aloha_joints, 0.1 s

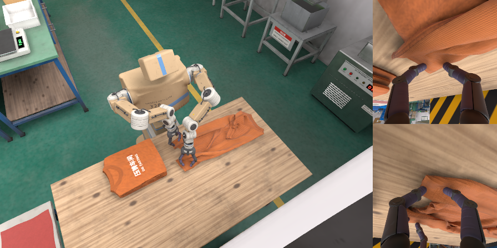R joints 116 -7 -109 115 -63 -1 100, 315 -21 828, 21 8 -97, -37 93 0, 34, tips 0 -26 146, 0 25 147. L joints 109 -8 -119 78 -47 0 57, 496 -30 828, 37 -24 -90, 55 84 0, 34, tips 0 25 146, 0 -25 147. Torso joints 402. Base. Camera 1001 -316 2178, -49 26 -83, 46 89 1
[1.899, -0.134, -2.073, 1.360, -0.828, -0.007, 0.987, 0.27, 0.000, 0.025, 0.146, 0.000, -0.025, 0.147, 2.026, -0.129, -1.907, 2.009, -1.098, -0.023, 1.742, 0.27, 0.000, -0.026, 0.146, 0.000, 0.025, 0.147, 0.402, 0.000, 0.000, 0.000]

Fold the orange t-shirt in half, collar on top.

[1.889, -0.135, -2.078, 1.356, -0.822, -0.014, 0.984, 0.27, 0.000, 0.025, 0.146, 0.000, -0.025, 0.146, 2.023, -0.131, -1.919, 2.013, -1.089, -0.032, 1.744, 0.27, 0.000, -0.026, 0.146, 0.000, 0.025, 0.146, 0.402, 0.000, 0.000, 0.000]
